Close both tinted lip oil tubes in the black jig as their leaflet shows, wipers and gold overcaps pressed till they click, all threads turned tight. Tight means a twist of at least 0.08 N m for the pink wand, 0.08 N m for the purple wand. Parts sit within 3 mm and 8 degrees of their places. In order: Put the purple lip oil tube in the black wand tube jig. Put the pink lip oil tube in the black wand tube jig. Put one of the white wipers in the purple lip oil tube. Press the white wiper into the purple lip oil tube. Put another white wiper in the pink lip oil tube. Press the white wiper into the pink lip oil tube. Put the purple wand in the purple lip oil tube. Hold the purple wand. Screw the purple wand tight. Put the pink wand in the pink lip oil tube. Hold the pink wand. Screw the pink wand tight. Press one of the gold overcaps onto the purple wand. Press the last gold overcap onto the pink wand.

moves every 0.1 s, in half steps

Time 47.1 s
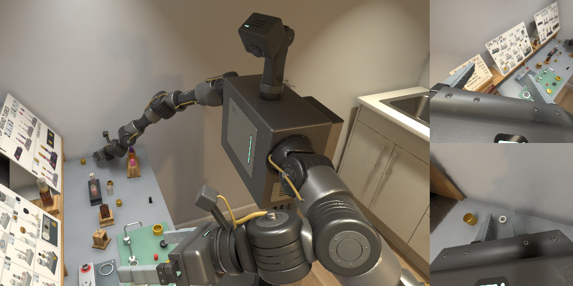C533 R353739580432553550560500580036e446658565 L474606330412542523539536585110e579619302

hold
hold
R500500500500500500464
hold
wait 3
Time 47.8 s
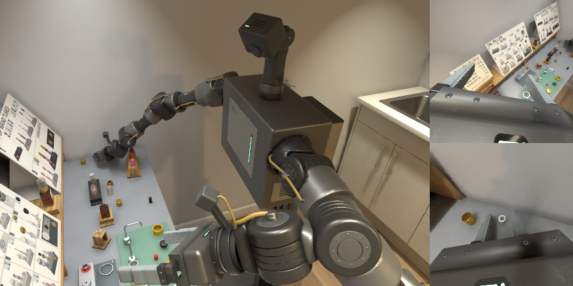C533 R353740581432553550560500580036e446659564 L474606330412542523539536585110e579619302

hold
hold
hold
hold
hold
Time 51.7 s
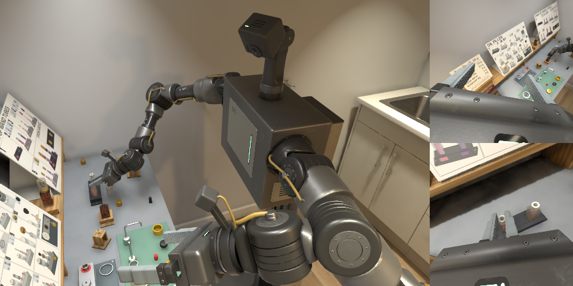C533 R373723504416553489487500599015e443648567 L474606330412542523539536585110e579619302

R500498500500500500510
R499500502500500500509
hold
R500500500
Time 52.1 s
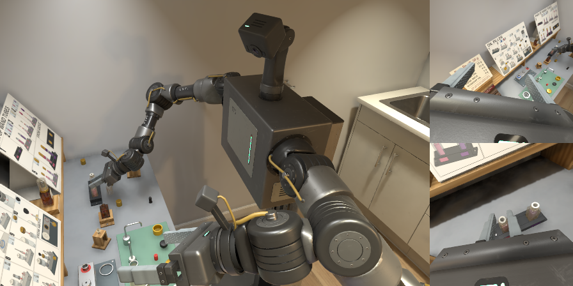C533 R373723504416553489487500599024e443648567 L474606330412542523539536585110e579619302

hold
R500494500
R500490500
R500488500499500502476
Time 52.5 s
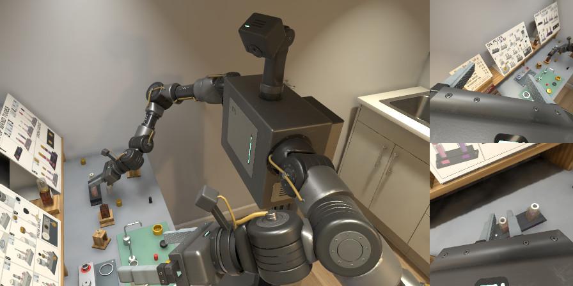C533 R373722504416553489487500599024e443648567 L474606330412542523539536585110e579619302

R500492500
R500496500500500500500
hold
R500502500
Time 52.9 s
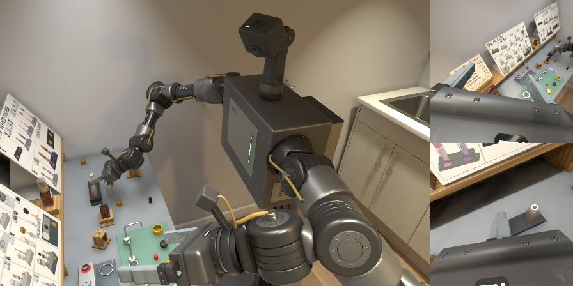C533 R373721504416552489487500599000e443647568 L474606330412542523539536585110e579619302

R500506500
R500510500
R501512498
R500512500
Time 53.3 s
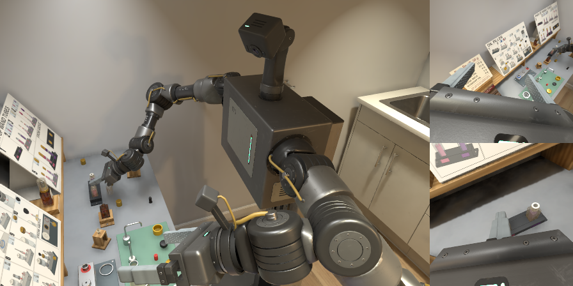C533 R373723503416552489487500599000e443648567 L474606330412542523539536585110e579619302

R500512500
R502516501
R502520501
R500524503
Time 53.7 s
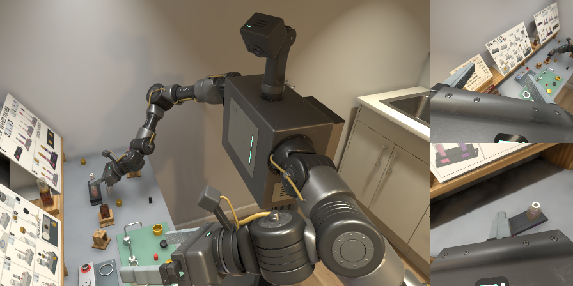C533 R373723503415551489487500599000e443649566 L475606330412542523539536585110e579619302

hold
hold
R499504502500500497500
hold
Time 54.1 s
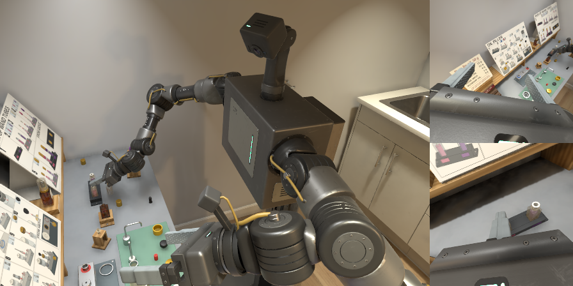C533 R373723503415551489487501599000e443649566 L475607330412542523539536585110e579619302

hold
hold
hold
hold
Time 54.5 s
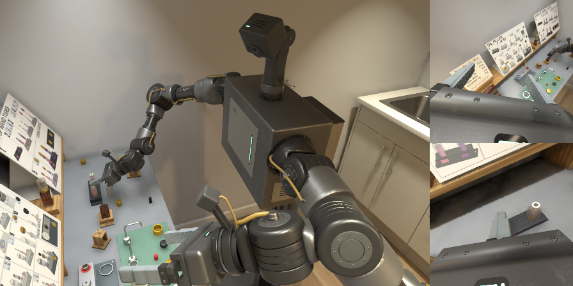C533 R373723503415551489487501599000e443649566 L475606330412542523539536585110e579619302

hold
R507492519503492490540
R516478537506484481540
R520472562508476472540
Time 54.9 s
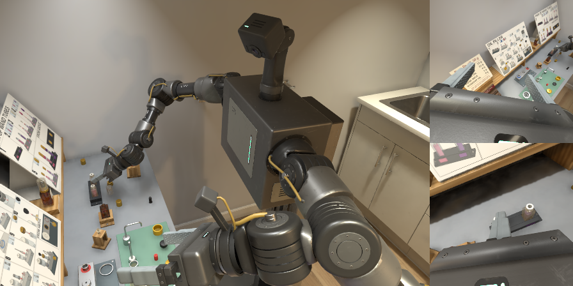C533 R374721508420558484481500598004e445645572 L474607330412542523539536585110e579619302

R528478574509468465540
R535482585511464462530
R538486588513462461500
R538490591515462461500
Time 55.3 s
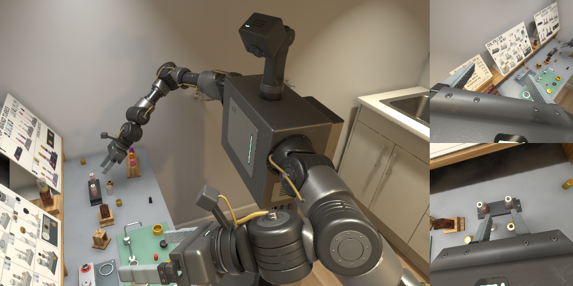C533 R381718524442577473457500590042e452631585 L475606330412542523539536585110e579619302

R537494592518464463500
R537498592520464464500
R537502592523462467500
R536502594526462467500e491472495
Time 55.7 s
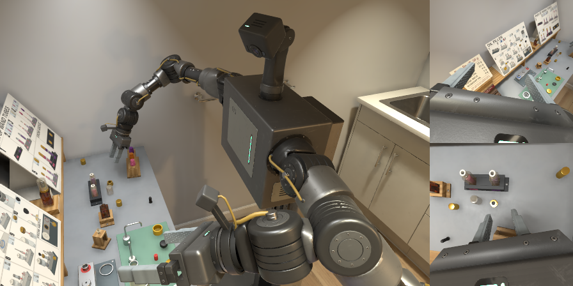C533 R388717542468591473436500577042e456624590 L475606330412542523539536585110e579619302

R536502597527462468500e482472487
R534500598529464472500
R536500597531464474500
R533500591531466476500
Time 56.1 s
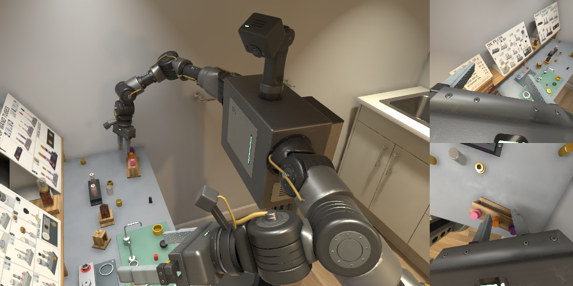C533 R396718561492599487419501558042e453620588 L474606330412542523539536585110e579619302

R526498580527468481500
R519500564522476487500
R515498547516482490500
R509500526511490493500
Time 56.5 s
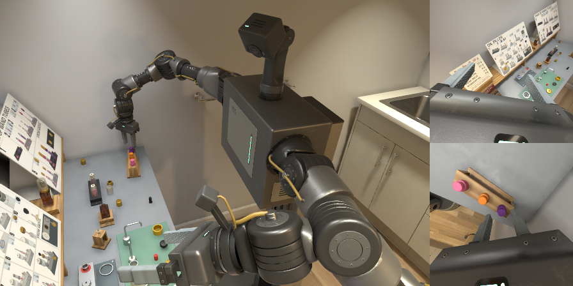C533 R399717573501600500411501545042e451618585 L474606330412542523539536585110e579619302

hold
hold
hold
R500518500500500503500
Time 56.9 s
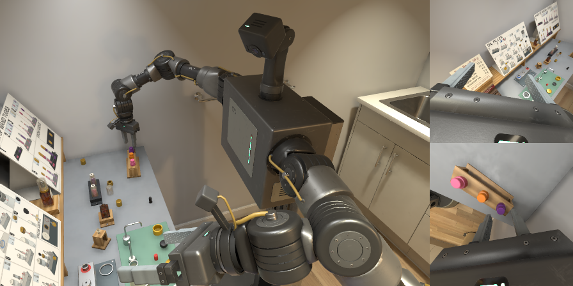C533 R399718574502600501410501545042e450618585 L474606330412542523539536585110e579619302

R501538498499502504500
R501546498
R498542499
R498532499499500502500
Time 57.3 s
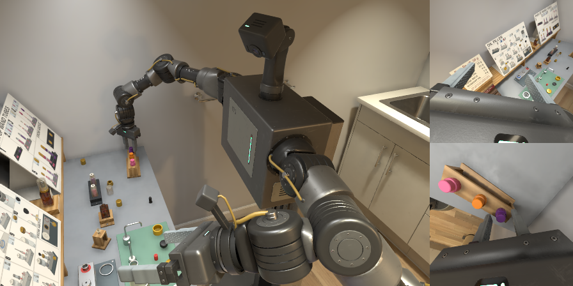C533 R399726573500600501411500545042e449622584 L474606330412542523539536585110e579619302

R500524500
hold
hold
R500500500
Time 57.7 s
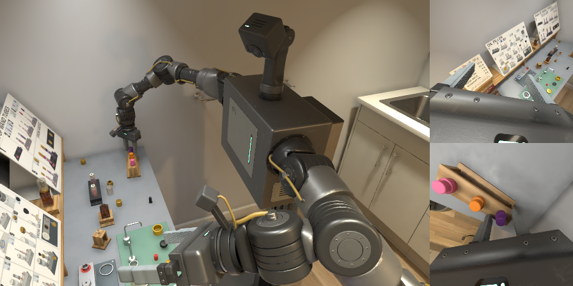C533 R399728573500600500411500545042e449623583 L474606330412542523539536585110e579619302

R500500500500500500460
R500500500500500500460
R500500500500500500460
R500500500500500500469
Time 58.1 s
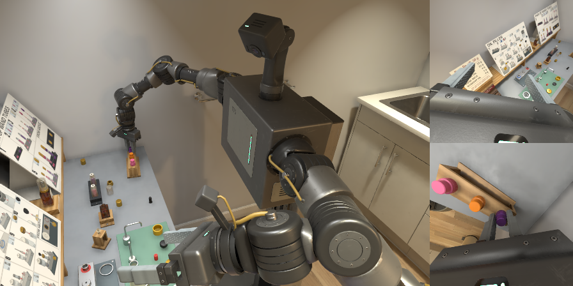C533 R399729573500600500411500545023e449624583 L474606330412542523539536585110e579619302

hold
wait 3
R500472500
R501442498
R497412495
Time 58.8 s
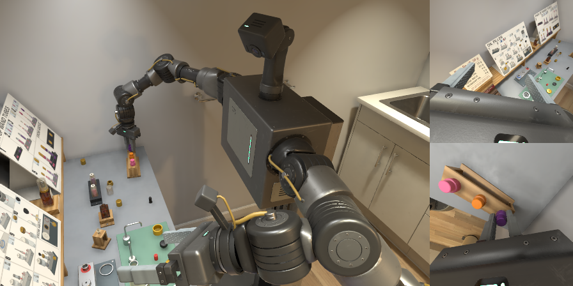C533 R399723573500600500411500545023e450621585 L474606330412542523539536585110e579619302

R492406482500496500500
R469432453501482498500e474464475 Le500498500
R449468422501468498500e444478442
R436494403501462498500e430490422
